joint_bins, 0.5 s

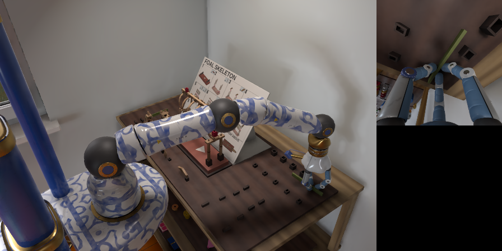R joints 20 75 -16 39 14 65 -25, 651 -290 28, 3 -5 -100, 100 -9 3, 13, tips 0 -15 147, 12 7 147, -13 7 146. Torso joints 508. Base. Camera -122 -633 833, 48 66 -57, 78 -62 -6

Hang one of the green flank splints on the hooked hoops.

128 128 128 128 128 128 128 7 128 129 128 127 128 128 132 126 128 128 128 128 128
